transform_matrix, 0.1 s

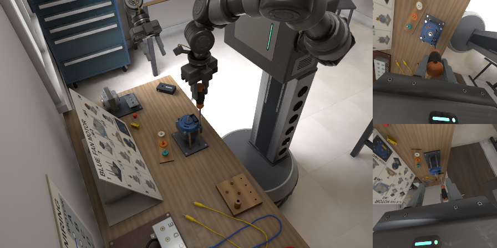R 448 -190 278, 0 69 -73, -100 0 0, 51. L 428 82 268, 0 0 -100, -100 -8 0, 32. Base. Camera 819 681 895, -33 -59 -74, -85 53 -5
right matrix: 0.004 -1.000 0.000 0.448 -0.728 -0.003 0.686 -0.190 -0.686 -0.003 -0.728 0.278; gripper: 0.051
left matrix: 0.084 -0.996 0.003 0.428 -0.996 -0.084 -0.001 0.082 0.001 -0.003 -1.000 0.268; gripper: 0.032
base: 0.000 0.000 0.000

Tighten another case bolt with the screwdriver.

right matrix: 0.004 -1.000 0.000 0.448 -0.728 -0.003 0.686 -0.190 -0.686 -0.003 -0.728 0.277
left matrix: -0.393 -0.919 0.002 0.428 -0.919 0.393 -0.002 0.082 0.001 -0.002 -1.000 0.267; gripper: 0.000
